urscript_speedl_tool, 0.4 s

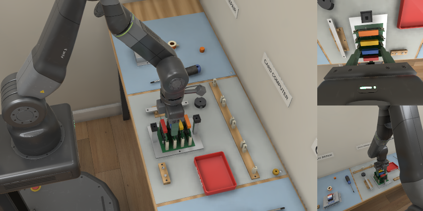R 43 1032 774, 1 100 0, 25 0 -97, 64. Base. Camera 1121, 0 77 63, 100 0 0

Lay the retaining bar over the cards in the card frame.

speedl(in_tool([0.002, -0.011, -0.060, 0.00, 0.00, 0.00]), a=5)
rq_move(107)
set_base([0.000, 0.000, 0.000])
